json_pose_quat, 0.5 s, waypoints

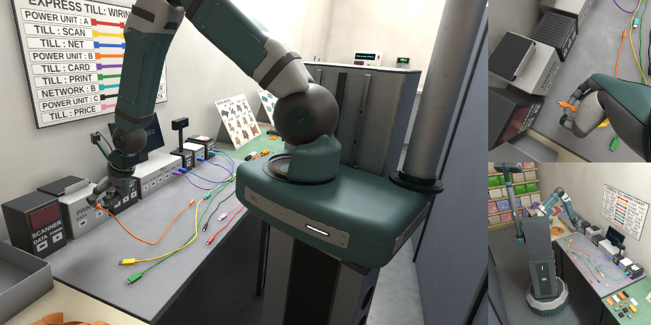R 286 -465 926, 72 -23 -66, -70 -30 -65, 0, tips 18 36 106, 19 56 108, 6 46 61. Base. Camera 522 288 1343, -68 -64 -36, -70 72 5
{"arm": {"position": [0.286, -0.465, 0.926], "rotation": [0.149, -0.710, 0.571, -0.385], "gripper": 0.000, "thumb": [0.018, 0.036, 0.106], "index": [0.019, 0.056, 0.108], "middle": [0.006, 0.046, 0.061]}, "base": [0.000, 0.000, 0.000]}

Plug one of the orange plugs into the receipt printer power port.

{"arm": {"position": [0.229, -0.522, 0.874], "rotation": [0.128, -0.695, 0.600, -0.375], "thumb": [0.020, 0.054, 0.096], "index": [0.023, 0.038, 0.094], "middle": [0.006, 0.045, 0.062]}}
